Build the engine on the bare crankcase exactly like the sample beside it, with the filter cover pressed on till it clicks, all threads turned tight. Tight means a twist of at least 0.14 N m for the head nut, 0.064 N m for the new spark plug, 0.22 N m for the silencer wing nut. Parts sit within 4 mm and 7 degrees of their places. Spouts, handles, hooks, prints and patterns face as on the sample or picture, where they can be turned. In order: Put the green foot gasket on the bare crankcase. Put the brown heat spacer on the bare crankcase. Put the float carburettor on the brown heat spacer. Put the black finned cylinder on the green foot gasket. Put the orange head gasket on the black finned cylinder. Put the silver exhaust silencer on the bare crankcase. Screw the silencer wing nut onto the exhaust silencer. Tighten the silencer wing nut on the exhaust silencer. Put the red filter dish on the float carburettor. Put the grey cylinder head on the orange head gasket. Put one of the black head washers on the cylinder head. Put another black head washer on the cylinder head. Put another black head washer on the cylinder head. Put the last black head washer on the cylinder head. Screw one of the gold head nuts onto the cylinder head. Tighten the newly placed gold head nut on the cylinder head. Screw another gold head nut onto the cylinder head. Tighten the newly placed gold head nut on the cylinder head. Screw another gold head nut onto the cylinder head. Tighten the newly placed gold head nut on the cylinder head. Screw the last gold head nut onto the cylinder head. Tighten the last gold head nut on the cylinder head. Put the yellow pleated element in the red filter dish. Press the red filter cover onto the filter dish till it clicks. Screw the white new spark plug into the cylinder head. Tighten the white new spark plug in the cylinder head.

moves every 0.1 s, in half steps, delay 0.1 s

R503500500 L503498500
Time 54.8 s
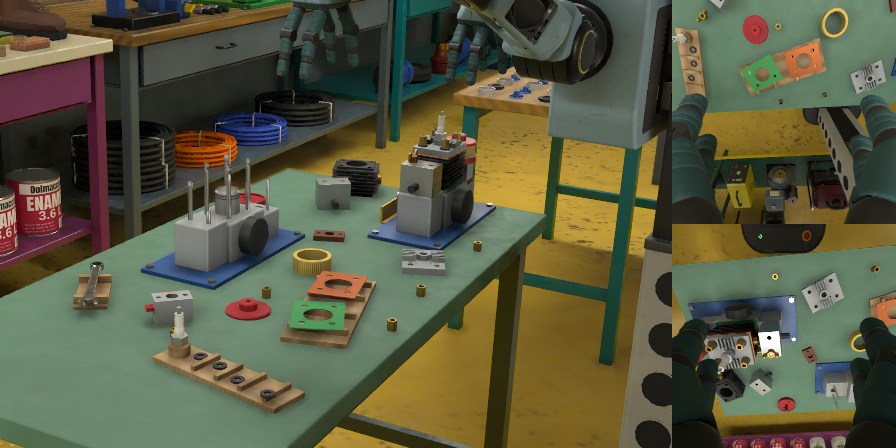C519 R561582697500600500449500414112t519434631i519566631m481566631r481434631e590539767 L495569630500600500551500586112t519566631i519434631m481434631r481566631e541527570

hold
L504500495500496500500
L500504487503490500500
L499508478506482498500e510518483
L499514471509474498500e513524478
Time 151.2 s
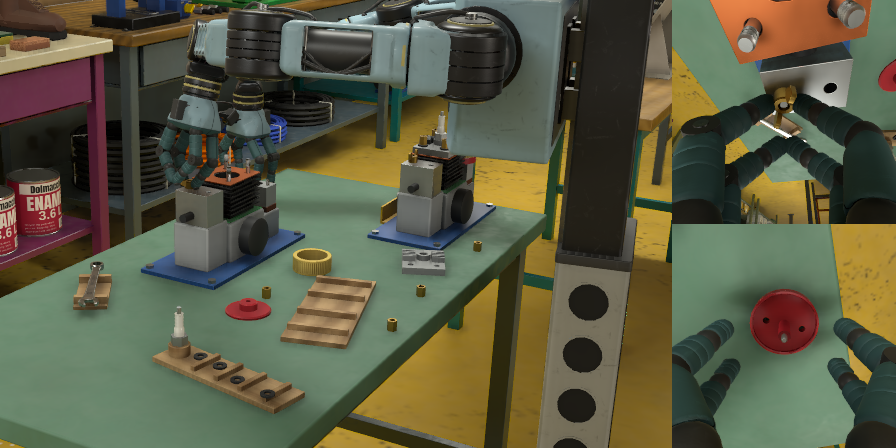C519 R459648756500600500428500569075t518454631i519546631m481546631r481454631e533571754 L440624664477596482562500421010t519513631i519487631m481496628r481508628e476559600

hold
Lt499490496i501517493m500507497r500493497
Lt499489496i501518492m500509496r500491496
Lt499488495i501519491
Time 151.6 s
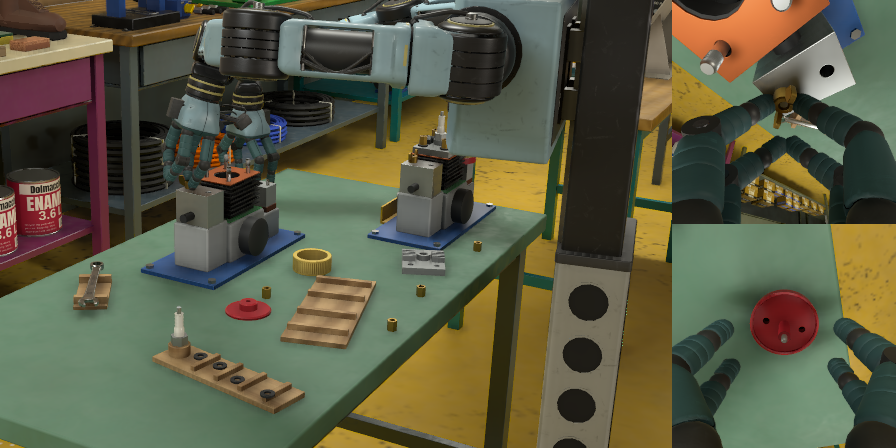C519 R459648756500600500428500569075t518454631i519546631m481546631r481454631e533571754 L440624665474596488543500410010t519513631i519487631m481496628r481508628e476558599

L502500499t499489496i501517492m500509496
L502494499t500495498i501508497m500504498r500496498
L502486499t500501500i500499500m500499500r500501500
L502476499t500503500i500497500m500497500r500503500
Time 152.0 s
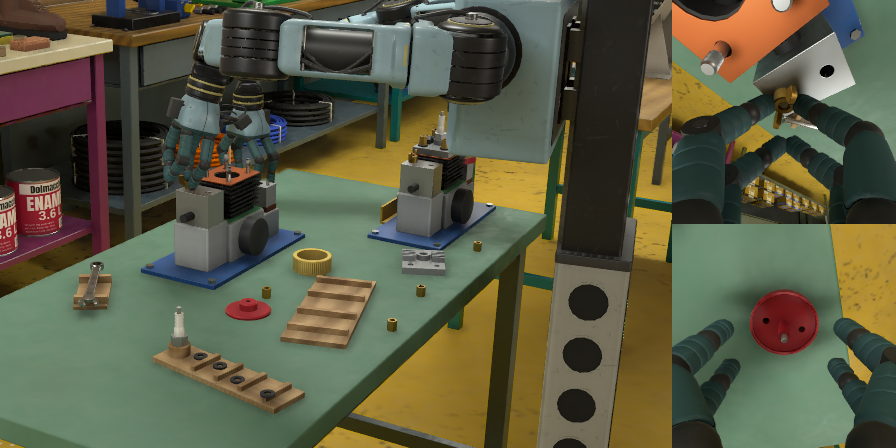C519 R459648756500600500428500569075t518454631i519546631m481546631r481454631e533571754 L440624665474596488543500410011t519513631i519486631m481496628r481508628e476558599

L502466499t500504500i500495500m500495500r500504500
L505470494500466500500t500508500i500492500m500488501r500508501
L506478488500418500500t500506500m500487502r500509502
L511488484500376500500i500496500m500488502r500509502
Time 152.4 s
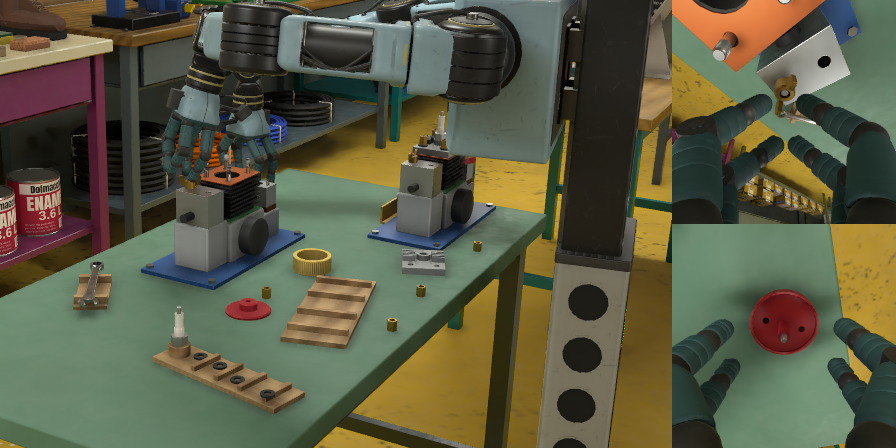C519 R459648756500600500428500569075t518454631i519546631m481546631r481454631e533571754 L440619664475596485551500414023t519520631i519481631m481489629r481514629e476556600

L515494487500356500500m500492502
L520496490500350500500r500504501
L521498495500350500500
L523498498498350501500
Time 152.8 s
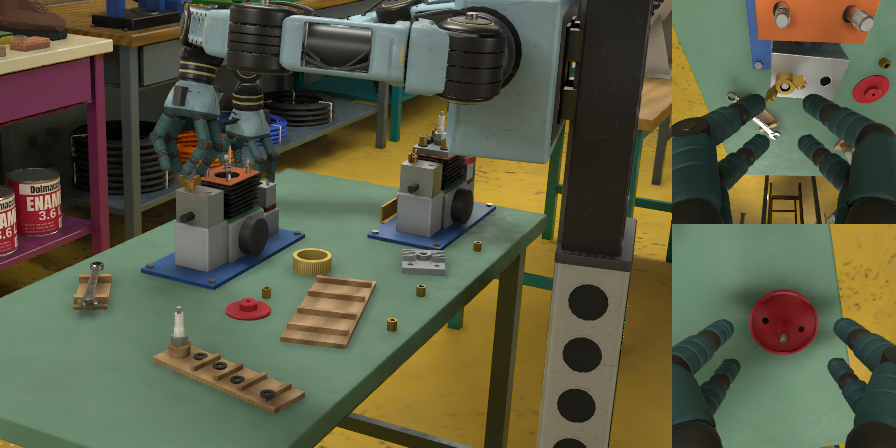C519 R459648756500600500428500569075t518454631i519546631m481546631r481454631e533571754 L442618662494596472598500478027t519522631i519478631m481479631r481521630e478558609

L521500502497350500500
L519500506500348500500
L518500507500348500500
L514498509500348500500
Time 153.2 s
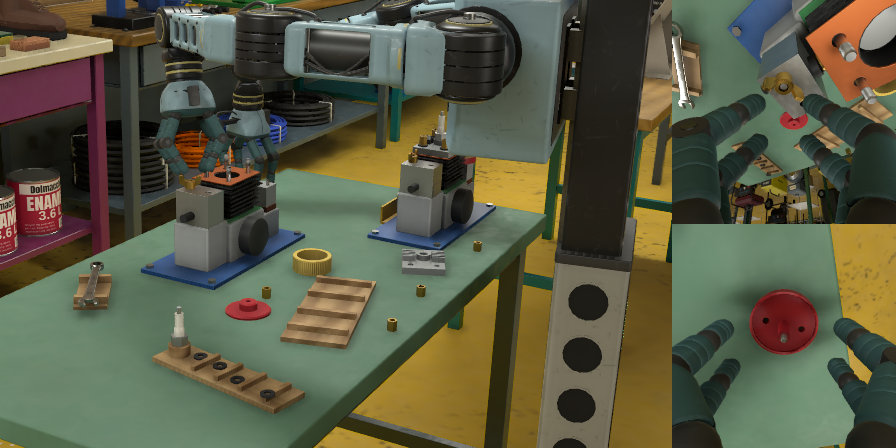C519 R459648756500600500428500569075t518454631i519546631m481546631r481454631e533571754 L446618664518596477579500561027t519522631i519478631m481479631r481521631e479561611

L511498512500348500500
L506500515500348500500
L502498516500348500500
L499498516499348498500
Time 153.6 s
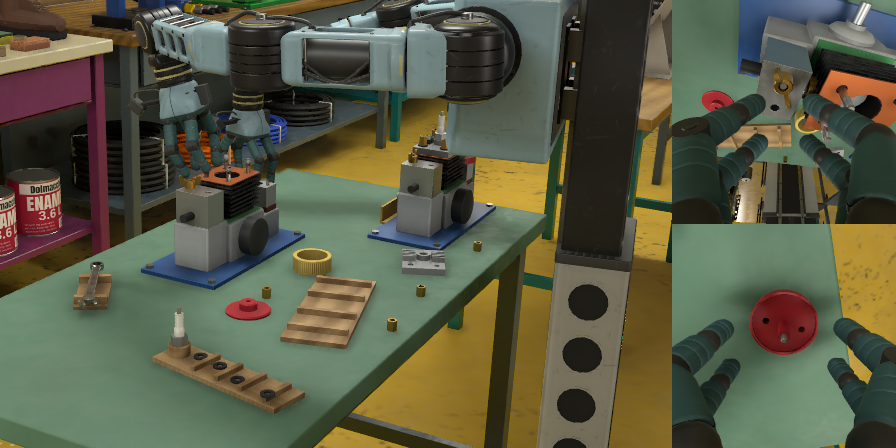C519 R459648756500600500428500569075t518454631i519546631m481546631r481454631e533571754 L448618666528596496514500599027t519522631i519478631m481479631r481521631e477563606

L495498514502348499500
L491498512502348499500e493500430
L489498508502348499500e497492432
L486498505502348499500
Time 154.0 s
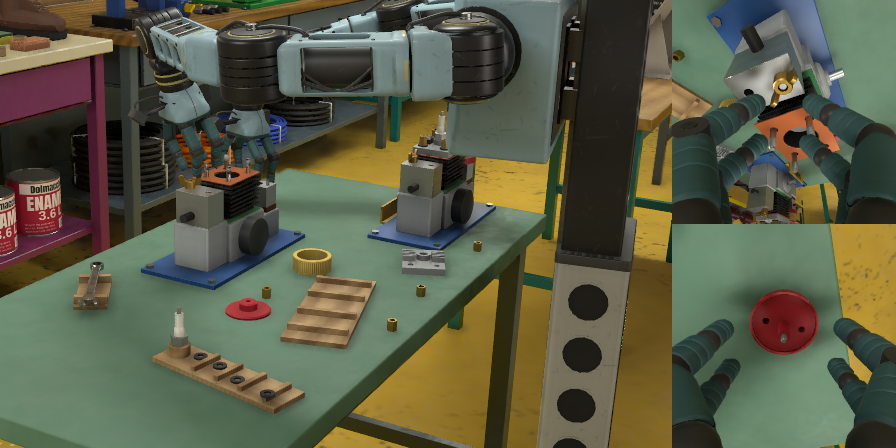C519 R459648756500600500428500569075t518454631i519546631m481546631r481454631e533571754 L446618670521596519433500574027t519522631i519478631m481479631r481521631e476564593

L485498503502348499500
L484498499502348499500
L485498496502348499500
L484498492502348499500
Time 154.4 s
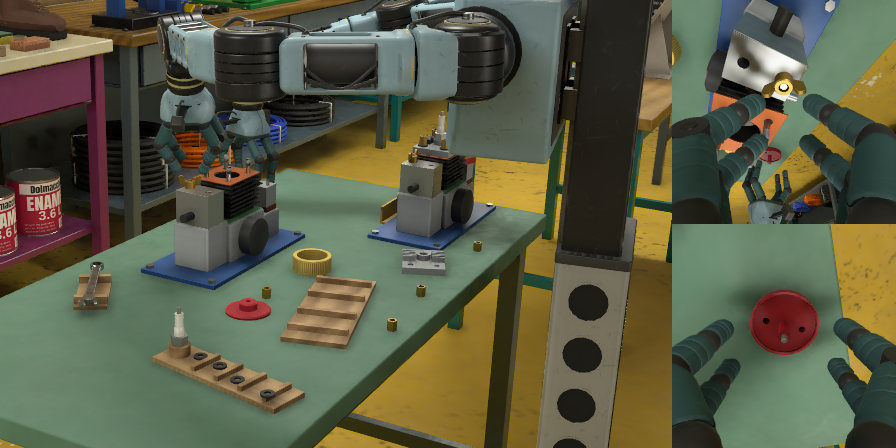C519 R459648756500600500428500569075t518454631i519546631m481546631r481454631e533571754 L443618671495596528401500484027t519522631i519478631m481479631r481521631e475561584

L486498488502348499500
L491498484500348500500
L495498484501350502500
L498510484501382502500
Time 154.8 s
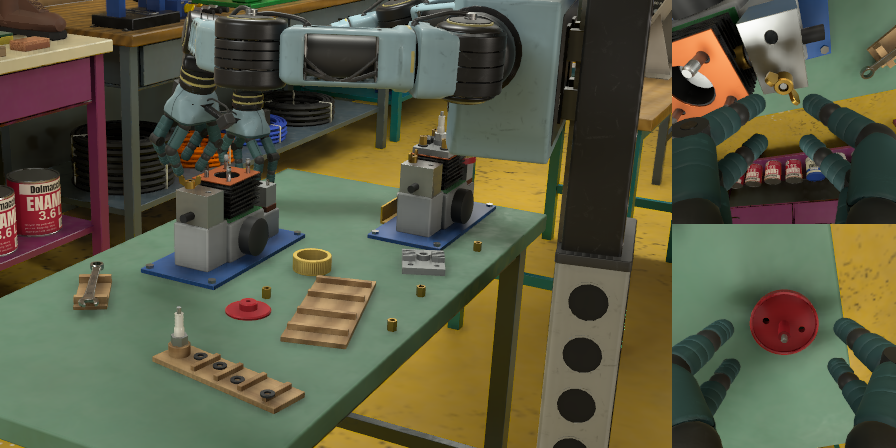C519 R459648756500600500428500569075t518454631i519546631m481546631r481454631e533571754 L440618669476596515449500414027t519522631i519478631m481479631r481521631e475558588

L500526490501430502500
L501534494
L502532496
hold
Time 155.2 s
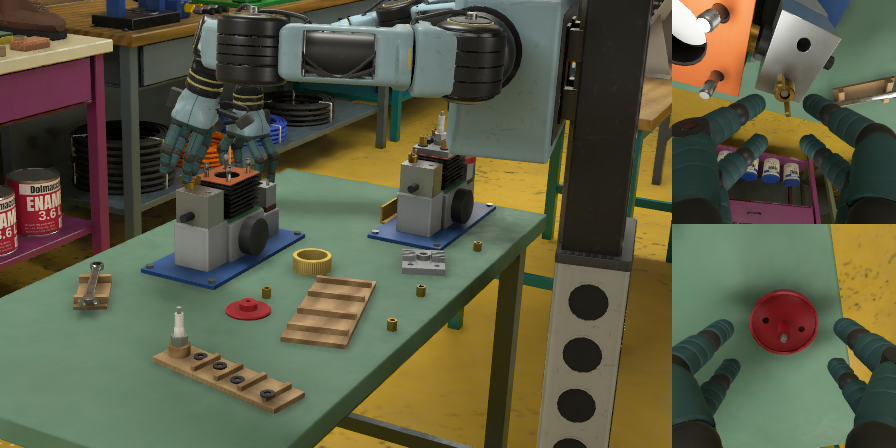C519 R459648756500600500428500569075t518454631i519546631m481546631r481454631e533571754 L439621667471596504487500401027t519522631i519478631m481479631r481521631e475559591

L503508498
hold
hold
L502500499500502500500t499495500i500505500m500505500r500492500
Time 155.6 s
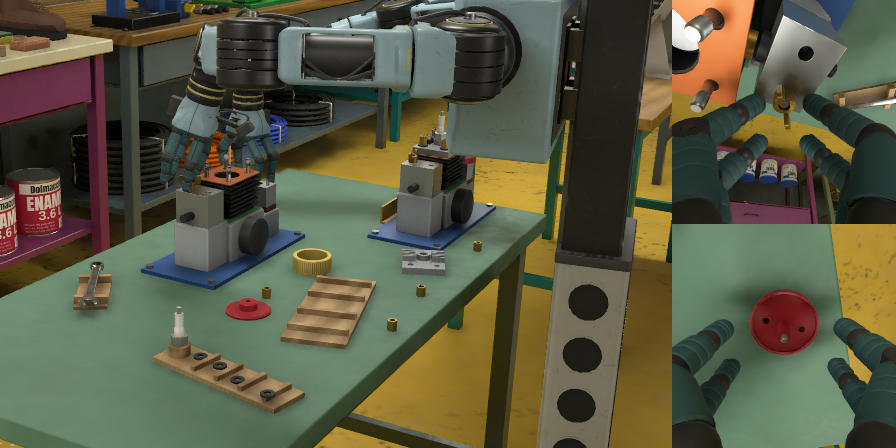C519 R459648756500600500428500569075t518454631i519546631m481546631r481454631e533571754 L439624667471596504488500401027t519522631i519478631m481479631r481521631e475560591

L502502499500504500500t499492500r500491500
L502502499500506500500t500495500i500505500r500496500
L502502499500506500500t500495500i500505500m500505500r500496500
L502502499500506500500t501500500i500505500m500505500r500497500
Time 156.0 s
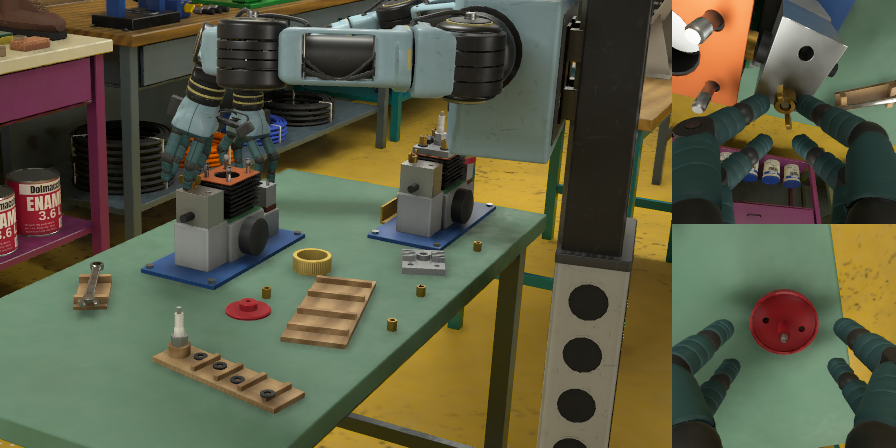C519 R459648756500600500428500569075t518454631i519546631m481546631r481454631e533571754 L440624667471596504486500401018t518516631i519482631m481483631r481515631e475560591

L502502499500512500500i500505500
L502502503500548500500t500497499i500504499m500504499r500496499
L504502509500590500500t500492497i500511495m500510495r500490495e499500476
L507502510501622502500t499487495i500517492m500516492r500484492
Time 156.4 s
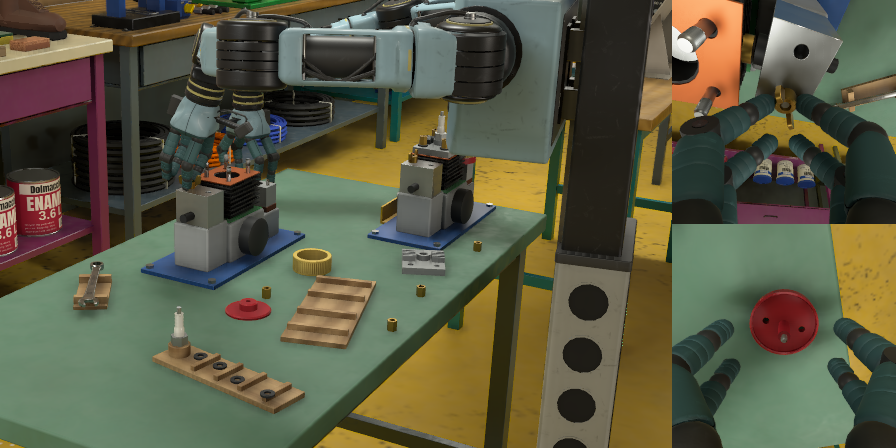C519 R459648756500600500428500569075t518454631i519546631m481546631r481454631e533571754 L440624668474596510463500407012t519515631i519486631m481489630r481510630e475560589

L510500510501636502500
L513500510501640502500t500488495i500517492r500489495
L516500508501642502500
L518500504501640502500
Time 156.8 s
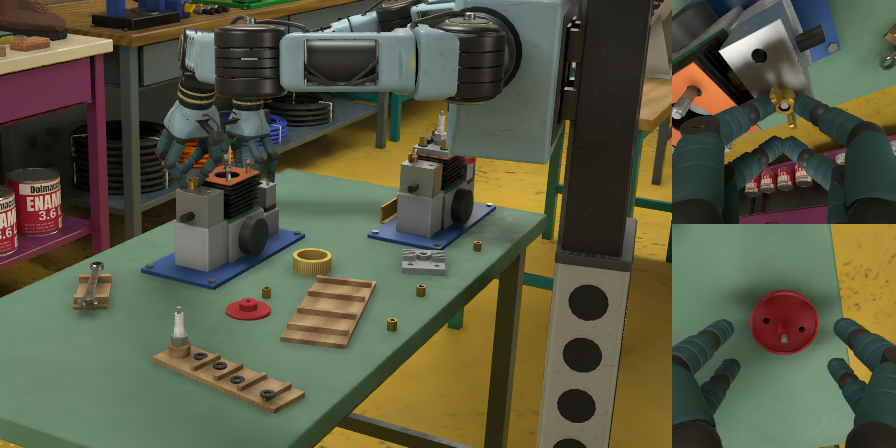C519 R459648756500600500428500569075t518454631i519546631m481546631r481454631e533571754 L442624670486596525412500452010t519513630i519487630m481494628r481505628e475561585

L518500501503640500500
L519500499502640499500
L518500494500642500500
L518500491501642502500
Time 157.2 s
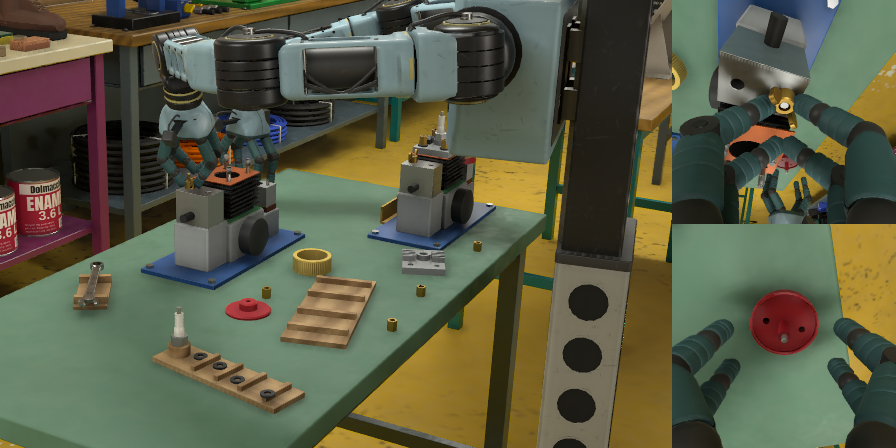C519 R459648756500600500428500569075t518454631i519546631m481546631r481454631e533571754 L445624670509596527405501530010t519513630i519487630m481494628r481505628e476565587

L516500488503642500500
L514500485502642499500
L510500483500642500500
L507500482500640500500
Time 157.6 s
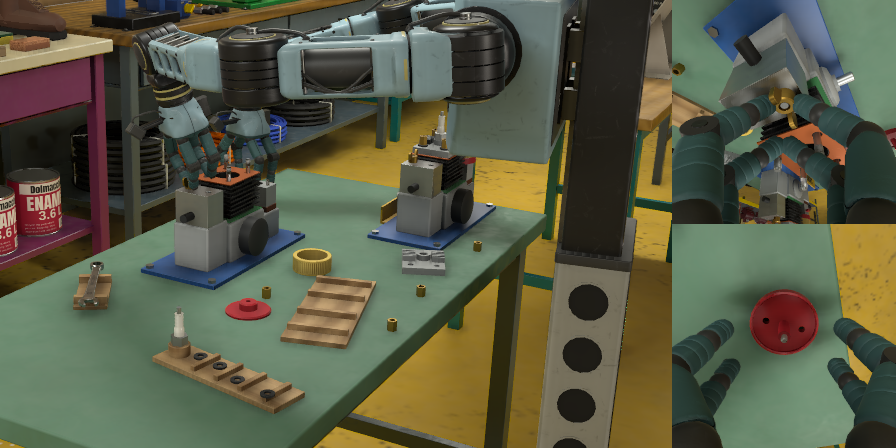C519 R459648756500600500428500569075t518454631i519546631m481546631r481454631e533571754 L447624668527596512457500590010t520513630i519487630m481494628r481505628e476566596

L504500482501640502500
L501502482500642500500
L497500482500634500500
L496500488500596500500
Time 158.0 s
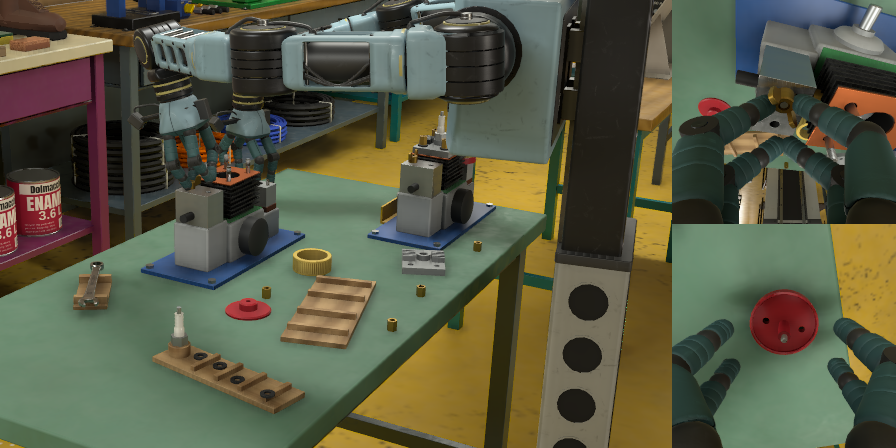C519 R459648756500600500428500569075t518454631i519546631m481546631r481454631e533571754 L447624665527596490535500594010t520513630i519487630m481494628r481505628e478565608

L497500492500552500500
hold
hold
hold
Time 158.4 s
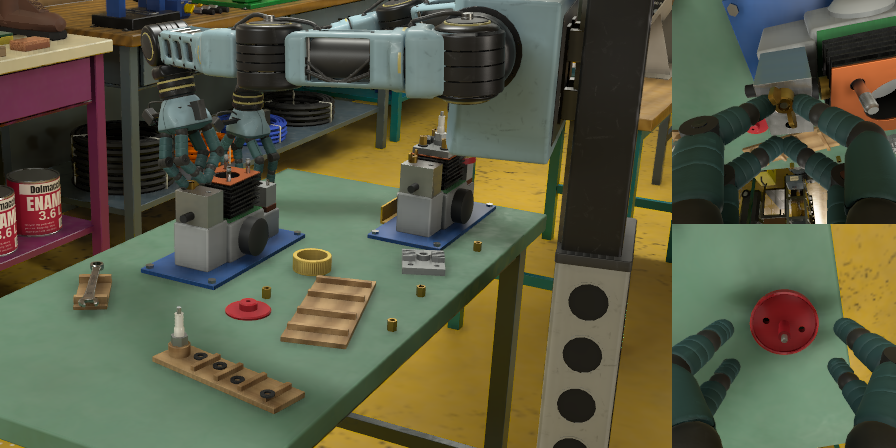C519 R459648756500600500428500569075t518454631i519546631m481546631r481454631e533571754 L447624664523595482563500578010t520513630i519487630m481494628r481505628e480564612

hold
L503492498t499494498i500509497m500505498r500495498
L503484498t501500500i500501500m500499500r500499500
L503474498t500502500i500498500m500498500r500502500
L503466498501494502500t500504500i500496499m500496500r500504500
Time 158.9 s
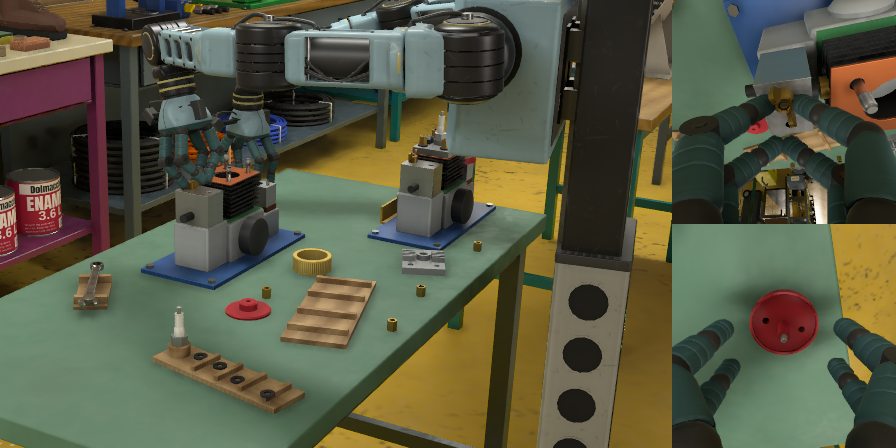C519 R459648756500600500428500569075t518454631i519546631m481546631r481454631e533571754 L447624664523595481563500578012t519514630i519486631m481493628r481506628e480564612

L507470502501452502500t499507500i500493500m500492501r500511501
L509480506500404500500t499506501m500490502r500512502
L508490511500370500500m500490503r500511503
L505496514500354500500t500502501m500493502r500508502
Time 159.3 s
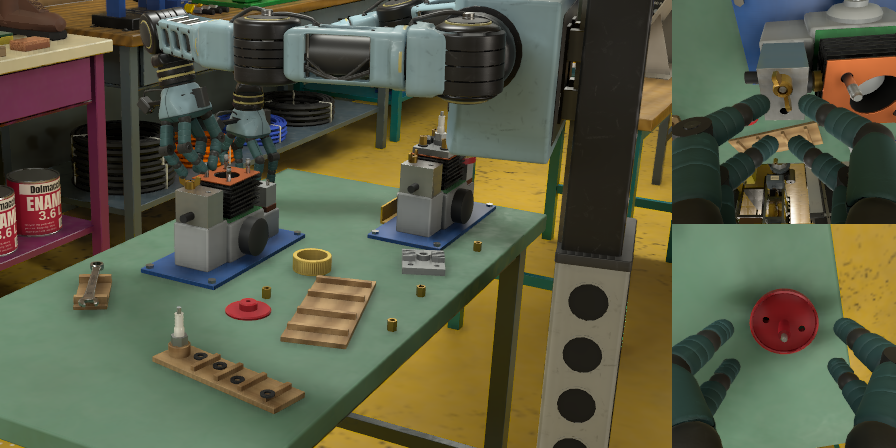C519 R459648756500600500428500569075t518454631i519546631m481546631r481454631e533571754 L448619665527596490535500594024t519520630i519480631m481485629r481515629e478562608

L501496514500350500500i500498500m500495501
L498498514502348499500t500501500
L494498512502348499500e493498423
L491498512502348499500r500501500
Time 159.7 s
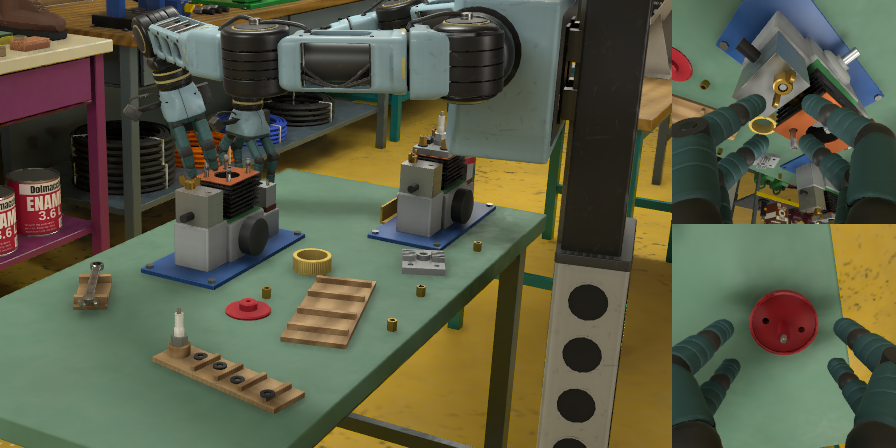C519 R459648756500600500428500569075t518454631i519546631m481546631r481454631e533571754 L447618668526596511462500592027t519521631i519478631m481479631r481521631e476564598

L487498510502348499500
L485498506502348499500
L483498500502348499500
L485498496502348499500
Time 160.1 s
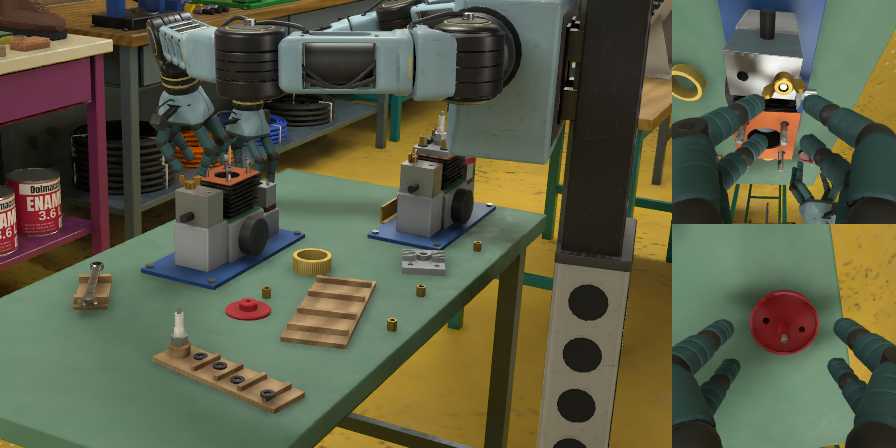C519 R459648756500600500428500569075t518454631i519546631m481546631r481454631e533571754 L445618671508596527404500529028t519522631i519478631m481478631r481522631e475562587

L487498492503350500500
L489502488503358500500
L493514490503398500500
L495528494502442499500
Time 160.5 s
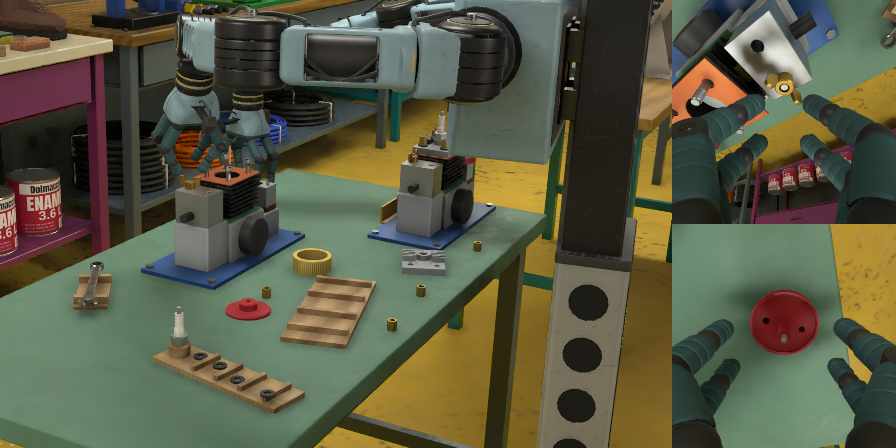C519 R459648756500600500428500569075t518454631i519546631m481546631r481454631e533571754 L441618670484596524415500447028t519522631i519478631m481478631r481522631e475558584

L500532497500478500500
L500528497
hold
hold
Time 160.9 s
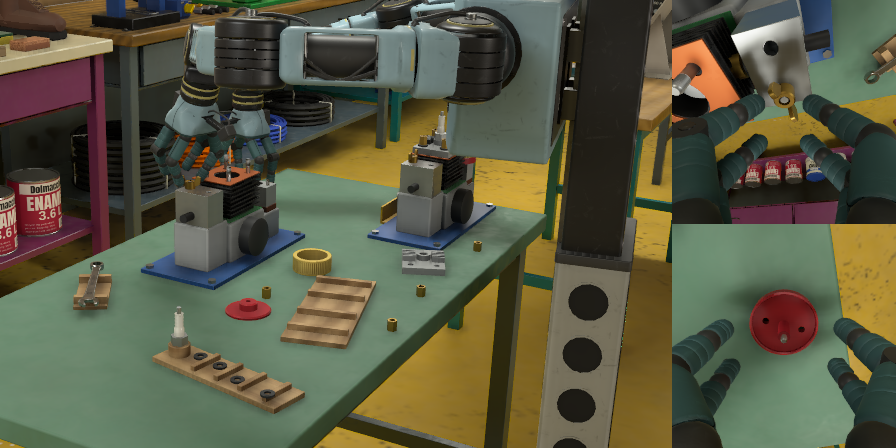C519 R459648756500600500428500569075t518454631i519546631m481546631r481454631e533571754 L440623669479596520432500427028t519522631i519478631m481478631r481522631e475559586

hold
hold
R503512498 L502500499500504500500t500495500i500510500m500510500r500495500
R503526498 L502500499500508500500
R503544498 L503500498500508500500t500498500i500499500m500504500
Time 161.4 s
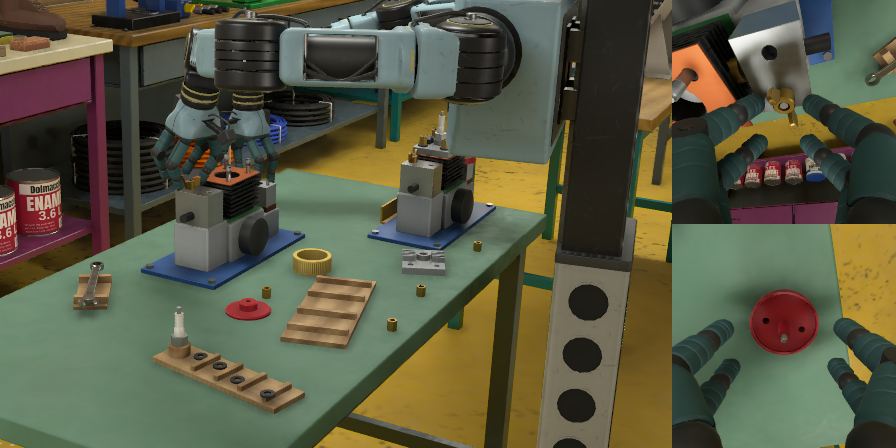C519 R459649756500600500428500569075t518454631i519546631m481546631r481454631e533572753 L441624669479596520431500428026t519521631i519478632m481482631r481520631e475560586

R500554497 L503500498500506500500t500500499m500504500r500495500
R500552497 L502502499500506500500r500495500
R502538499 L503500500500512500500t500501500
R503520498 L507498502500546500500t500494498i500511497m500507497r500493497
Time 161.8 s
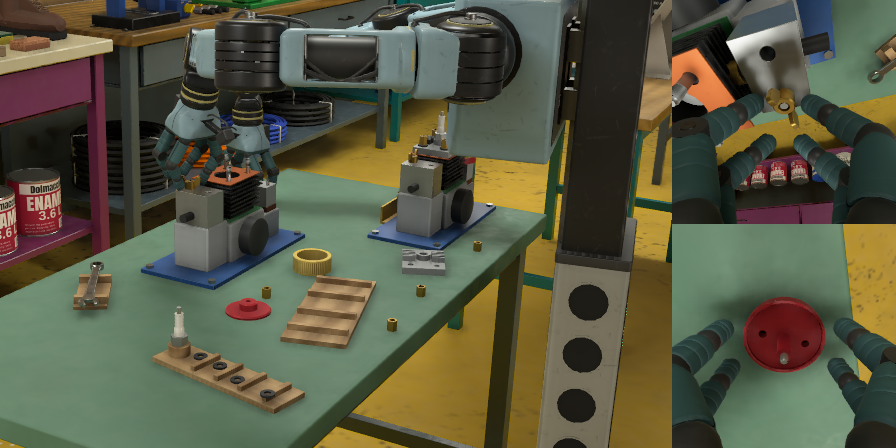C519 R459657756501600500428501569075t518454631i519546631m481546631r481454631e531576751 L441624669480596521428500430027t519520631i519477631m481487631r481515631e475560586

L511498504500586500500
L514500505500616500500t500493498m500506497
L514500502500628500500t500495499i500512497m500504498r500496498
L516500495500632500500i500514496m500504499r500496499
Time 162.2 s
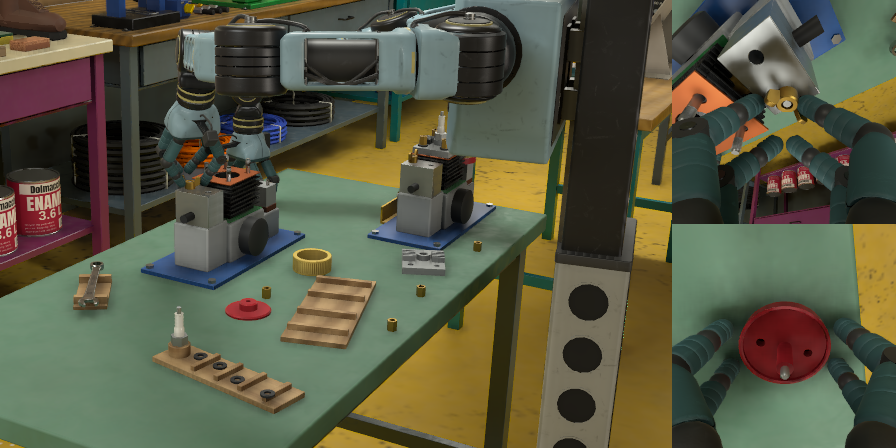C519 R459660756500600500428500569075t518454631i519546631m481546631r481454631e531577750 L443624671492596528404500471025t519517630i519476632m481493628r481509628e475562585

L516500488500634500500t499495498i500518494m500504498r500496498
L516500478500636500500t499494498i500520493m500504498r500495498
L518502467497640502500t499492498i500524492m500499501r500489496
Rm500501500 L512504456495640504500t500494498i500524491m500494505r500485494
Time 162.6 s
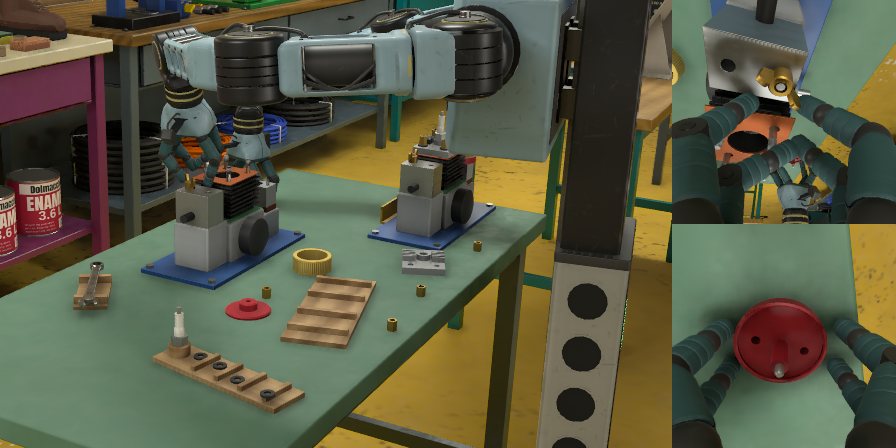C519 R459660758500600500428500569075t518454631i519546631m481545631r481454631e531577751 L446623674513595527410500543018t518514629i519480631m481506620r481515630e475565590

L513502471498638501500t501490496i500513495m500499502r500485493
L509504476496626501500t501487495i500516493m500503499r500480491
L508500484498612501500t500490497i500516494m500506498r500484493
L503500488498592501500t499489496i500516493m500508496r500484492
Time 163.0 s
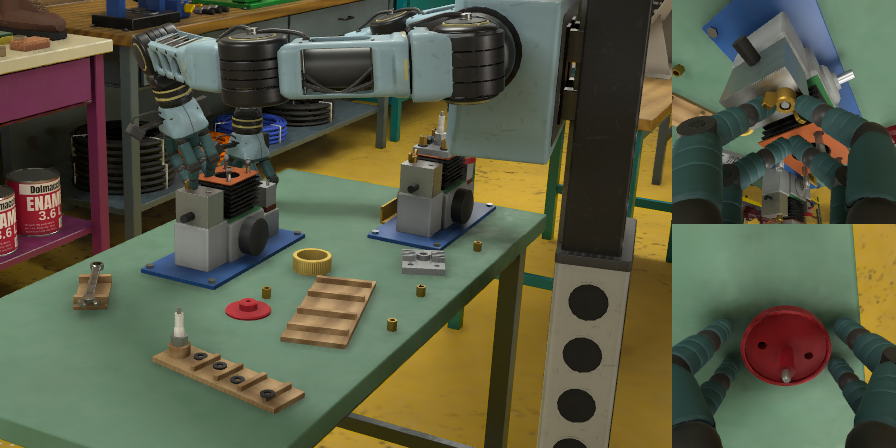C519 R459660755500600500428500569075t518454631i519546631m481546631r481454631e531577750 L447624668527595514457499590012t519515629i519487629m481499626r481510629e476566597

L502500489498574501500t499488496i500517492m500510495r500483491
R500498497 L502500489500548500500t499487495i500520491m500511494r500481490
Lt499486495i500521490m500512494r500480490
hold
